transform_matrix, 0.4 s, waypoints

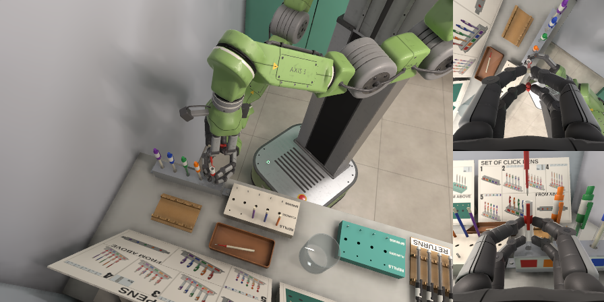R 566 30 83, 82 57 -1, 57 -82 0, 7, tips 19 -11 146, 18 12 147, -18 11 146, -18 -11 146. L 552 40 248, 16 -7 -99, -42 -91 -1, 5, tips 18 10 146, 18 -10 147, -18 -11 149, -18 11 148. Base. Camera 745 354 833, -29 -42 -86, -80 59 -2
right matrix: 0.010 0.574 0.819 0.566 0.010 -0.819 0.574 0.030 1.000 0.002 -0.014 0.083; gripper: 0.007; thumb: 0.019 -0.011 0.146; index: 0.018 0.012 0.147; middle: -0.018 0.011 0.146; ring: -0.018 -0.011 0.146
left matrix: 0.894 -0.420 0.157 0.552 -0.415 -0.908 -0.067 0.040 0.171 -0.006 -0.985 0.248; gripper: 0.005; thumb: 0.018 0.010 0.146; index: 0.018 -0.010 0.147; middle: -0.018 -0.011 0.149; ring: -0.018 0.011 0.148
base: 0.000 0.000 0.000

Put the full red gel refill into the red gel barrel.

right matrix: 0.011 0.574 0.819 0.566 0.011 -0.819 0.574 0.030 1.000 0.003 -0.015 0.083; gripper: 0.000; thumb: 0.018 0.005 0.138; index: 0.018 -0.011 0.135; middle: -0.018 -0.009 0.135; ring: -0.018 0.010 0.135
left matrix: 0.893 -0.420 0.164 0.552 -0.415 -0.908 -0.065 0.040 0.176 -0.009 -0.984 0.220; gripper: 0.003; middle: -0.018 0.007 0.141; ring: -0.018 -0.007 0.140
